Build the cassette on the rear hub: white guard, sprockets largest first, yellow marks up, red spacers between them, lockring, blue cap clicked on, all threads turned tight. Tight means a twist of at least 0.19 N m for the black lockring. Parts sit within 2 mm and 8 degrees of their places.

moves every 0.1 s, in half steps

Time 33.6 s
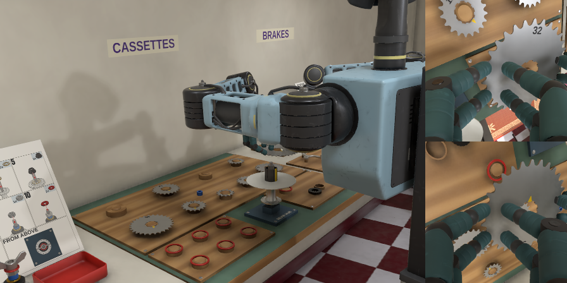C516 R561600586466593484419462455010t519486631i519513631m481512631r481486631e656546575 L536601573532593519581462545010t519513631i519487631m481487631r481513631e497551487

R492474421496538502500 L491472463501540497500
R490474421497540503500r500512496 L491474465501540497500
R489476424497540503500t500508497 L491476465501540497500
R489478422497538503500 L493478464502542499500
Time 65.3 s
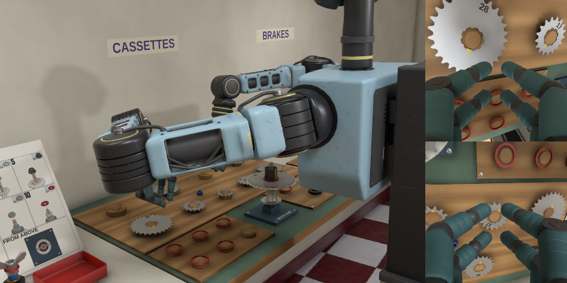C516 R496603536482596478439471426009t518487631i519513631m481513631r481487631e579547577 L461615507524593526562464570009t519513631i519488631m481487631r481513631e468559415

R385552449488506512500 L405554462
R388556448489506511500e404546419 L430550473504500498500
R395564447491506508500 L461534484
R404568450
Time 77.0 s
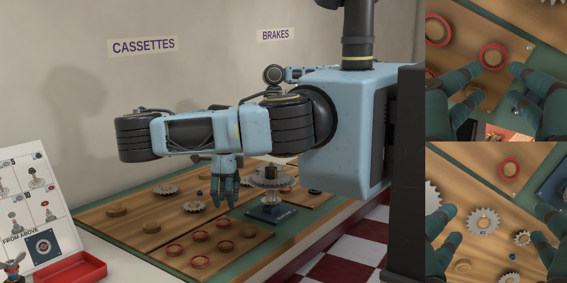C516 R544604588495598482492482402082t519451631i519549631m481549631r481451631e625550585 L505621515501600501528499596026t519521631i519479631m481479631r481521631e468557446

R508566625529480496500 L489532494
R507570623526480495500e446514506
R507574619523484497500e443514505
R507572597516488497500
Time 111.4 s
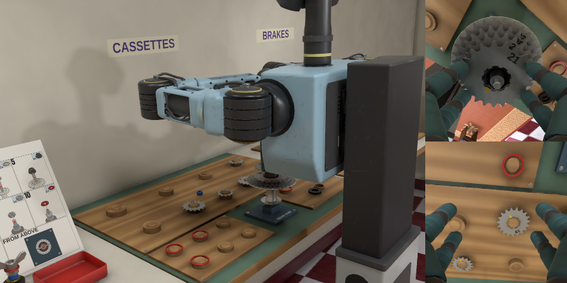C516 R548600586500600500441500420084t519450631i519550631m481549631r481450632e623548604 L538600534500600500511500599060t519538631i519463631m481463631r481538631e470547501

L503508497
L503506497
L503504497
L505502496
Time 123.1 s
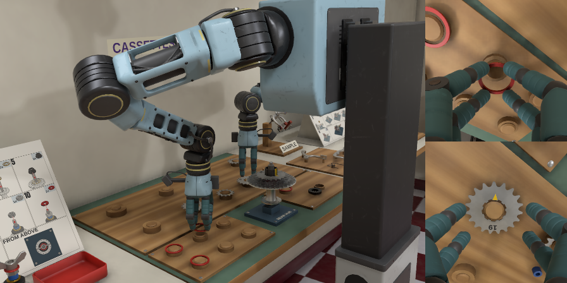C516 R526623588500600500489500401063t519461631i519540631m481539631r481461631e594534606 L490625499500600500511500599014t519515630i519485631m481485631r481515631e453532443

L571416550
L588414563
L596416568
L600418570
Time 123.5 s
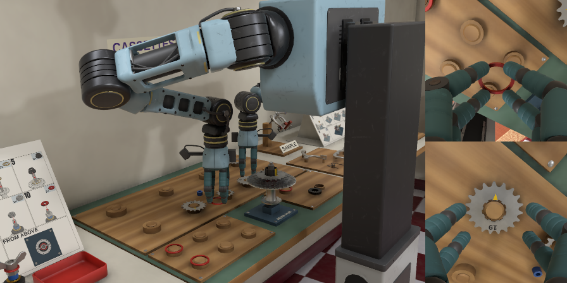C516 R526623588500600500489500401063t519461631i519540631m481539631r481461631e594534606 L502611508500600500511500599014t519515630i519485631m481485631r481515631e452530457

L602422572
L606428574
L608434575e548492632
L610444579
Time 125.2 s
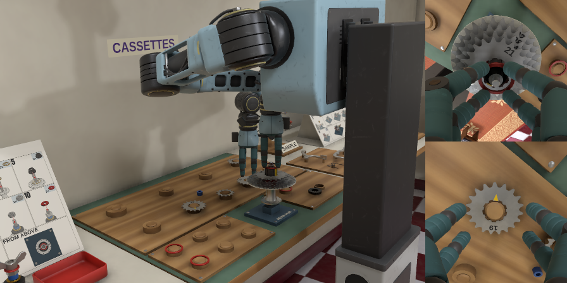C516 R526623588500600500489500401063t519461631i519540631m481539631r481461631e594534606 L538600535500600500512500599014t519515630i519485631m481485631r481515631e473534499

L498502494
hold
hold
hold
hold
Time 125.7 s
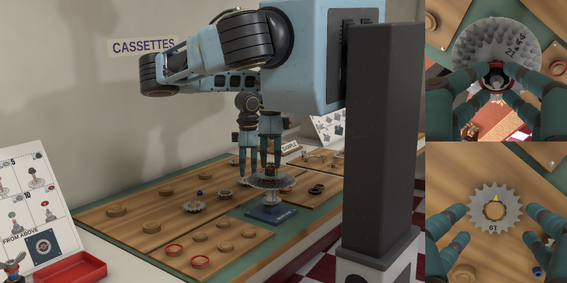C516 R526623588500600500489500401063t519461631i519540631m481539631r481461631e594534606 L537600534500600500512500599014t519515630i519485631m481485631r481515631e472534499

R503516497 L502504495
R501530497 L503506497
R501540497 L502508495498500501500
R501540497 L500508496
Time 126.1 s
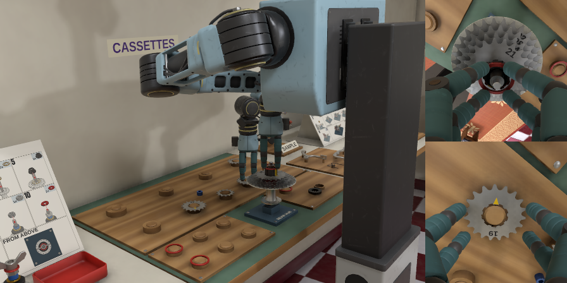C516 R526628588500600500489500401063t519461631i519540631m481540631r481461631e593536606 L538600534500600499512501599014t519515630i519485631m481485631r481515631e472534499

R503528497 L502506495
R503518497 L505504496
L506504498
Rt500506500i500494500m500494500r500506500 L504502500
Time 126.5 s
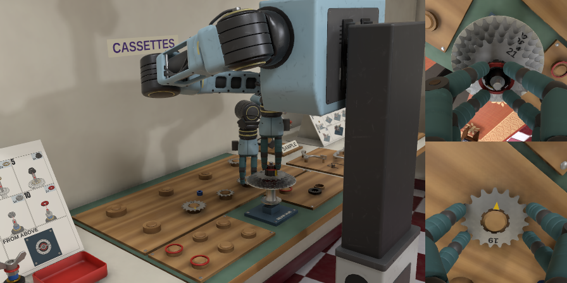C516 R526630588500600500489500401062t519461631i519540631m481539631r481461631e593537605 L538601534500600499512501599014t519515630i519485631m481485631r481515631e473534499

Rt500512500i500488500m500488500r500512500 L500502500
L497502499
R502502495t500503499i500494499m500494499r500506499 L494502496
Rt500506498i500489498m500489498r500511498 L495502493
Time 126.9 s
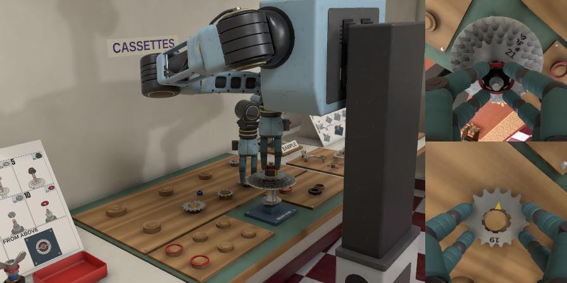C516 R526630588500600500489500401052t519467631i519535631m481534631r481466631e592537605 L538601534500600499512501599014t519515630i519485631m481485631r481516631e473534499

Rt500509498i500484497m500485497r500515497 L499502492
L501504493500500500500
L502506495
L503508497
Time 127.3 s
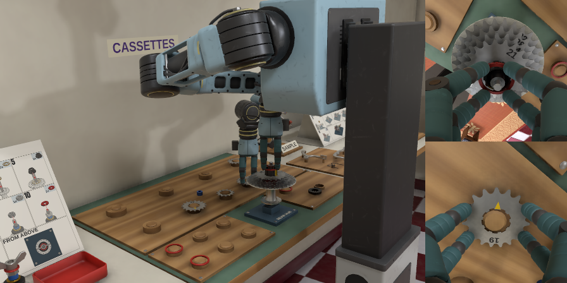C516 R526630588500600500489500401052t519467631i519534631m481534631r481466631e592537605 L538601534500600499512501599014t519515630i519485631m481486631r481515631e472534499

hold
L501508497
hold
L501506497
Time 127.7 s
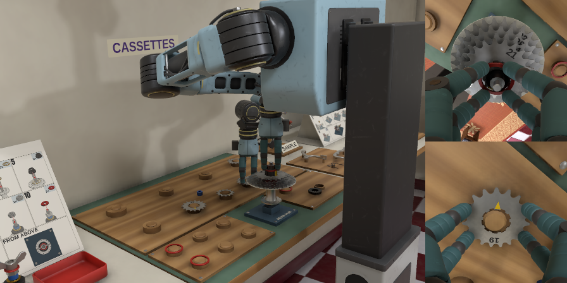C516 R526630588500600500489500401052t519467631i519534631m481534631r481466631e593537605 L538601534500600499512501599014t519515630i519485631m481485631r481515631e473535499

hold
hold
L500518496
L502526495t499492498m500514495
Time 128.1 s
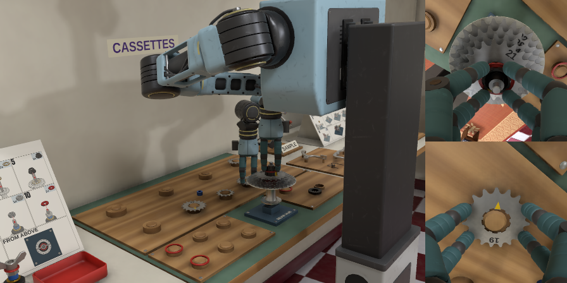C516 R526630588500600500489500401052t519467631i519534631m481534631r481466631e592537605 L538603534500600499512501599013t519515630i519485631m481485631r481515631e473535499

L501526493t499495499i500509496m500509496r500491497
Lt499501500i500501499m500501499r500499499
Lt499505501i500496500m500496500r500504500
L500504496i500494500m500494500r500504500
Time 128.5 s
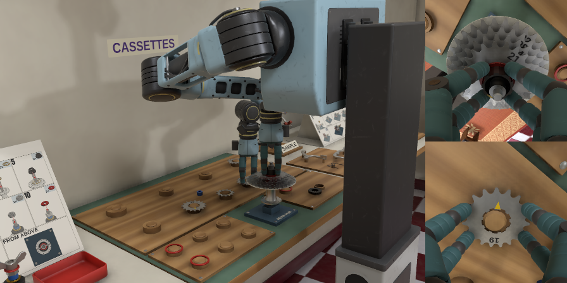C516 R526630588500600500489500401052t519467631i519534631m481534631r481466631e593537605 L538605534500600499512501599017t519518631i519484631m481484631r481518631e473536499

Lt500505501r500504501
Li500497500m500497500r500503500
L501500497t500501500r500501500
L501498497t500501500i500498500m500498500r500502500
L501496497
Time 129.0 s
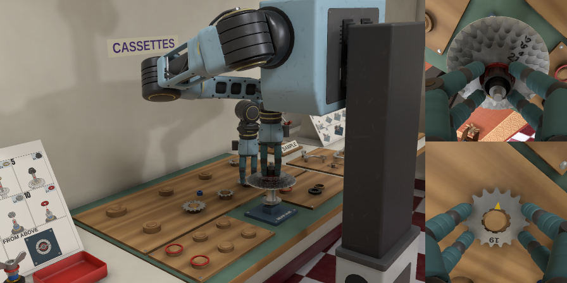C516 R526630588500600500489500401052t519467631i519534631m481534631r481466631e593537605 L538605534500600499512501599025t519521631i519480631m481480631r481521631e473536499

L501496497
hold
hold
L500500496
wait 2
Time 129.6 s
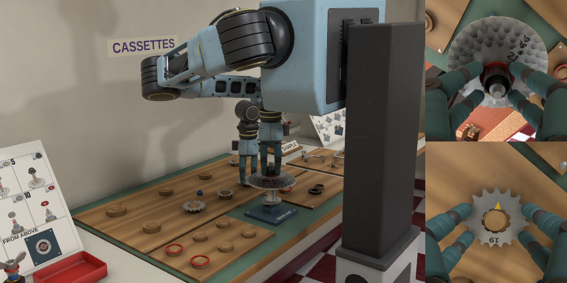C516 R526630588500600500489500401052t519467631i519534631m481534631r481466631e593537605 L538604534500600499512501599027t519522631i519478631m481478631r481522631e473536499

hold
R503500497 L503478497
R503496497 L499454494
R503488497 L487436475503500501500
R502476495 L472438451
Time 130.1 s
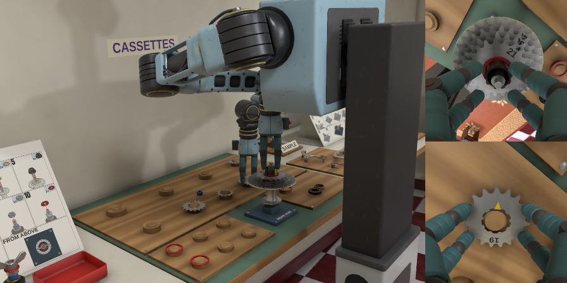C516 R526630588500600500489500401052t519467631i519534631m481534631r481466631e593537605 L537598533500600499512501599027t519522631i519478631m481478631r481522631e472533498

R504458485502502499500 L451464425
R507438471502504499500 L432498407
R512418447502512499500e497472508 L421532401
R515406424500520500500 L417552403
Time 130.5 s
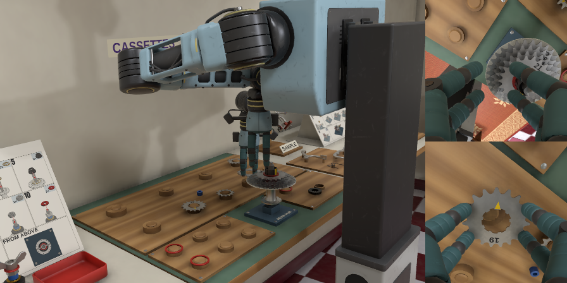C516 R526621585499600500487500401052t519467631i519534631m481534631r481466631e595534606 L527595521500600501512499599027t519522631i519478631m481478631r481522631e461530486

R518404405500526500500 L417566407
R517408393499532498500 L419574413
R517414386499534498500 L422578414
R516418380499538498500 L422580414
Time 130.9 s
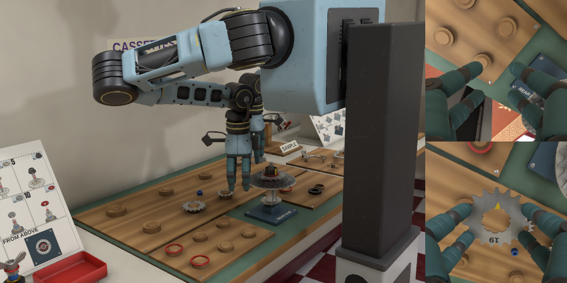C516 R529605569499600501470500405052t519467631i519534631m481534631r481466631e593531607 L513606507500600501512499599027t519522631i519478631m481478631r481522631e454531464

R521426376499540498500 L425578410
R526436372499540498500 L427574405
R536452370499538498500e419514478 L431566399e515492363
R543472373499534498500e419520474 L437556392e533494349
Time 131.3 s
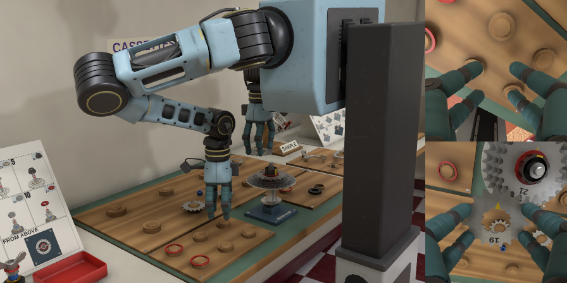C516 R532593549500600501450500414052t519467631i519534631m481534631r481466631e583532605 L500619493500600501512499599027t519522631i519478631m481478631r481522631e453531442

R543498397500524500500 L443542383e550488342
R536524426 L452526377e561472352
R523544457 L465516389e558464382
R514550481497502499500 L479510409e549466416
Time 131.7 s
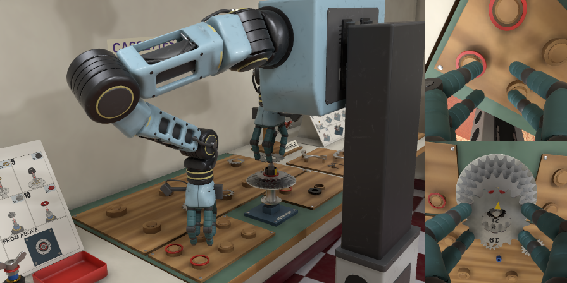C516 R537595534500600501441501419052t519467631i519534631m481534631r481466631e573537601 L491624474500600501512499599027t519522631i519478631m481478631r481522631e463527415

R507540495 L491508443e530482454
Le511494485
R504510500500500500500
hold
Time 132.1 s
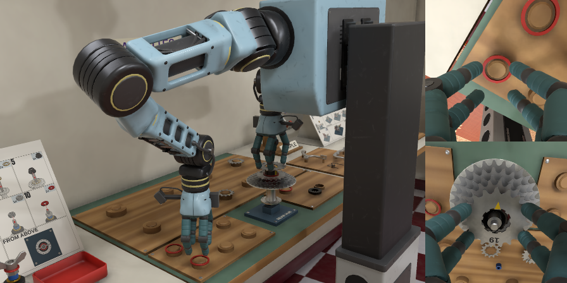C516 R538600534500600500440500420052t519467631i519534631m481534631r481466631e574539600 L489625467500600500512500599027t519522631i519478631m481478631r481522631e468524408

R504502498
L504502498
hold
hold
R506502499 L505502502
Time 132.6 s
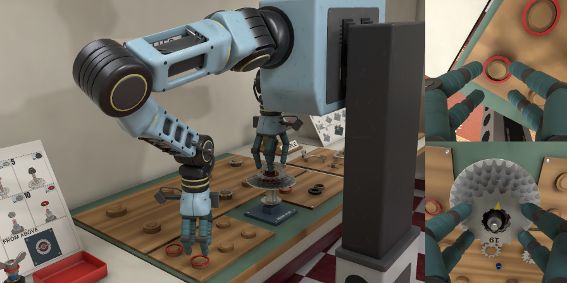C516 R538600534500600500440500420052t519467631i519534631m481534631r481466631e574539600 L489625467500600500512500599027t519522631i519478631m481478631r481522631e468524408

R507502501
hold
hold
R504502498 L506502498
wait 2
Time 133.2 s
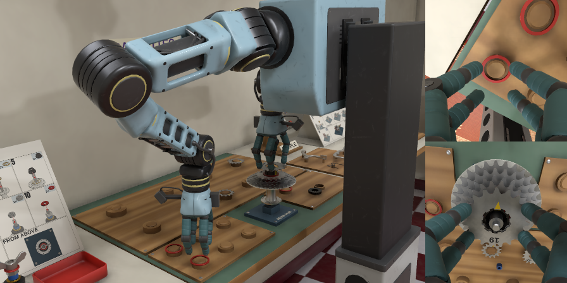C516 R538600534500600500440500420052t519467631i519534631m481534631r481466631e574539600 L489625467500600500512500599027t519522631i519478631m481478631r481522631e467525408

R502506499500498500500 L504516498
R502508499 L504530498
R500510500 L504540498
R502508499501498502500 L504538498
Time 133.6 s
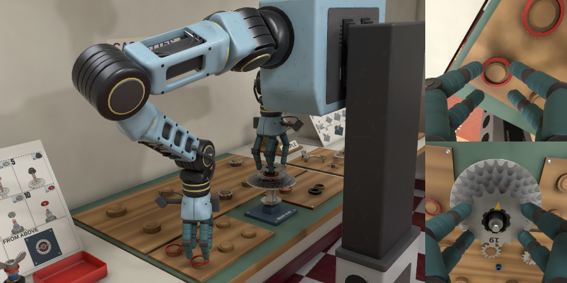C516 R538601534500600500441500419052t519467631i519534631m481534631r481466631e574539600 L490628467500600500512500599027t519522631i519478631m481478631r481522631e466526410

R504506498 L504528498
R506504498 L504518498
R506504499500500500500
R507502501 Lt500494500i500505500m500506500r500494500
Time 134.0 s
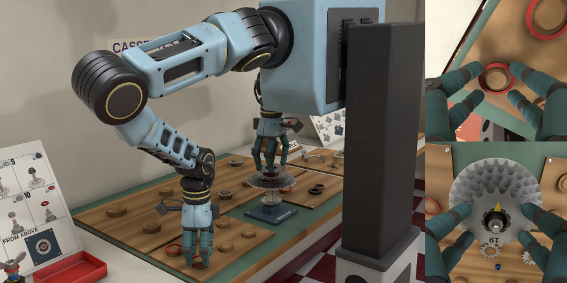C516 R538601534500600500442500419052t519467631i519534631m481534631r481466631e575540600 L489632467500600500512500599027t519522631i519478631m481478631r481522631e465528412

R503502503 Li500510500m500510500r500490500
R501504502 Lt500494500i500510500m500507500r500494500
R500504500 Lt500494500i500505500m500505500r500494500
R500504496 Lt500498499i500501499m500502499r500497499
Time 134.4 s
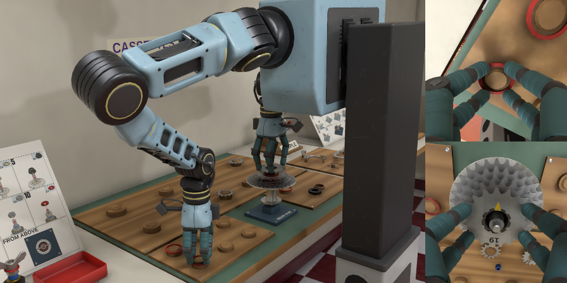C516 R538601535500600500442500419052t519467631i519534631m481534631r481466631e575539600 L489632467500600500512500599014t519515632i519485632m481485631r481516632e465528412

R502502495 Lt500496498i500506497m500506498r500492497
R504502494 Lt500493497i500511496m500511496r500488495
R505504496 Lt500492496i500514494m500514494r500486494
R504506498 Lt500492497i500514495
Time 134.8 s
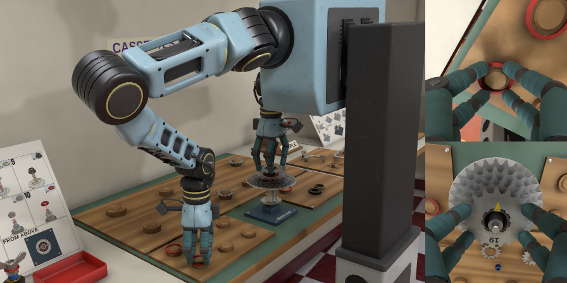C516 R538602534500600500442500419052t519467631i519534631m481534631r481466631e574540600 L489632467500600500512500599014t519514631i519484631m481485631r481515631e465528412

R504506498
Lm500513495
R504504498
hold
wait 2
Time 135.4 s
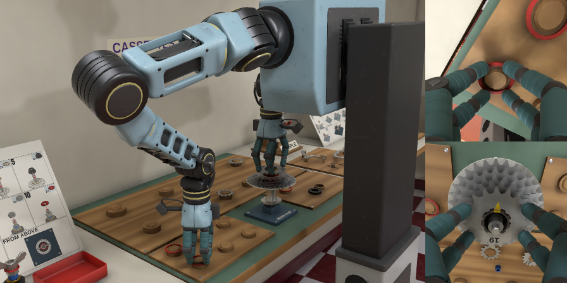C516 R538602534500600500442500419052t519467631i519534631m481534631r481466631e575540600 L489632467500600500512500599014t520514631i519484631m481486631r481515631e465528412

R504512498
R504522498i500485497
R504522498t500506499i500490498m500490498r500511498
Rt499500500i500498500m500498500r500502500
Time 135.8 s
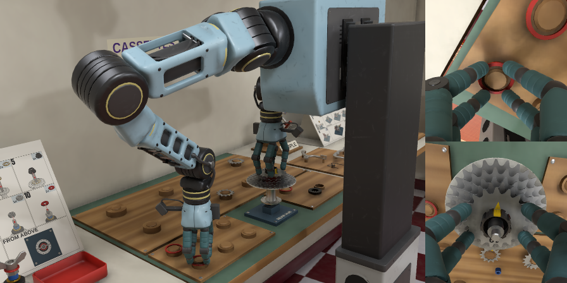C516 R538605534500600500442500419052t519467631i519535631m481534631r481466631e575541599 L489632467500600500512500599014t520514631i519484631m481486631r481515631e465528412

Rt500496500i500503500m500504500r500497500
Rt500495500i500504500m500505500r500496500
Rt500495500i500505500r500495500
Rt500498500
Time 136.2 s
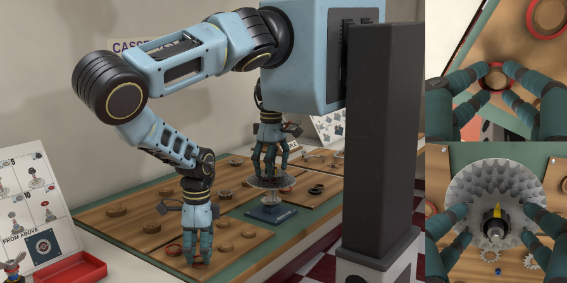C516 R538605534500600500442500419060t519462631i519538631m481538631r481462631e575541599 L489632467500600500512500599014t520514631i519484631m481486631r481515631e465528412

Ri500501500m500501500r500498500
hold
R504500498r500501500
Rt500498500i500502500m500502500r500499500
R504496498
R504496498
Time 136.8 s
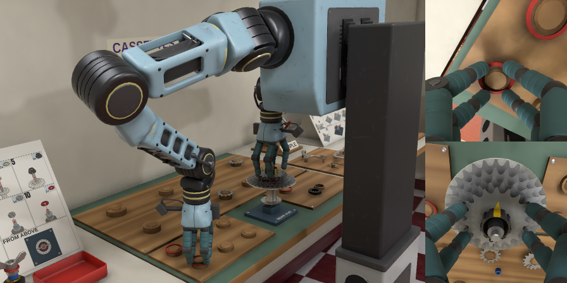C516 R538605534500600500442500419063t519460631i519540631m481539631r481461631e575541599 L489632467500600500512500599014t520514631i519484631m481486631r481515631e465528412

Rr500499500
hold
hold
R504476498 L504500498
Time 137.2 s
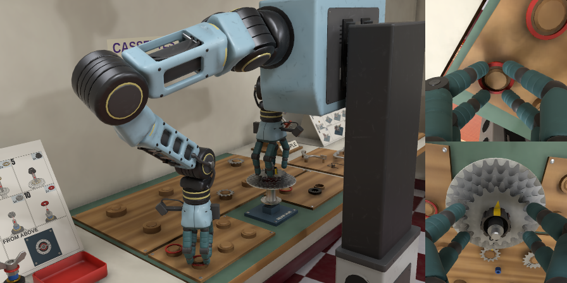C516 R538604534500600500442500419064t519460631i519540631m481540631r481460631e575541600 L489632467500600500512500599014t520514631i519484631m481486631r481515631e465528412

R503452503t500506500i500494500m500494500r500506500 L504496498
R498432525t500512500i500488500m500488500r500512500 L504488498
R494434553t500512500i500488500m500488500r500512500 L507480501
R502460586t500512500i500488500m500488500r500512500 L513474520
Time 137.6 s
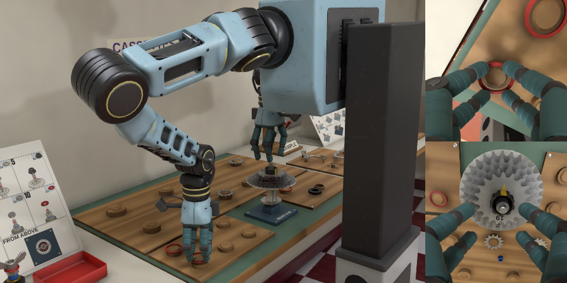C516 R537594539500600500442500419043t519471631i519530631m481530631r481470631e577536602 L489629467500600500512500599014t520514631i519484631m481485631r481514631e466527411

R514496609t500501500i500498499m500498499r500503499 L523468544
R532532617t500505499i500492498m500492498r500508498 L537464576e457530577
R547560610t500504500i500495500m500495500r500505500 L547460600
R558580595i500496500m500496500 L554456612
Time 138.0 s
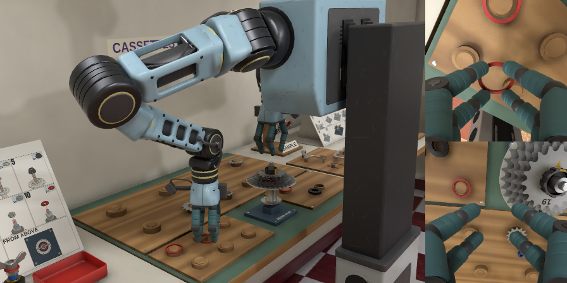C516 R542598558500600500442500419030t519477631i519523630m481523630r481477631e597531607 L495623480500600500511500599014t520514631i519484631m481485631r481514631e461531419

R563594582t500499501i500501501m500501501r500499501 L558450615
R563606566t500503499i500494499m500495499r500505499 L562442610
R557612552t500501500i500498500m500499500r500501500 L566436602
R544604536t500504499i500496499m500496499r500505499e517514493 L570432596
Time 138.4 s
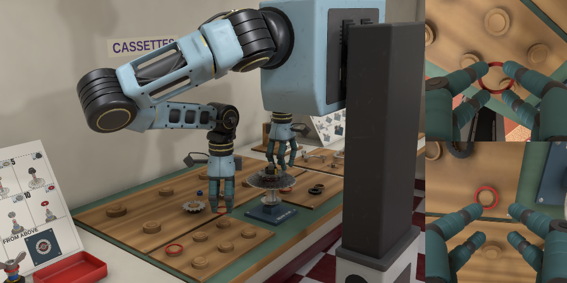C516 R551616569500600500442500419025t519479631i519520630m481521630r481480631e613532605 L505613498499600500511500599014t520514631i519484631m481485631r481514631e455538441

R528588521t500506499i500492498m500492498r500509498 L572430593
R515558509t500500501i500501501m500501501r500499501 L578430591e509506644
Rt500498501r500496501 L582430589
L585436588
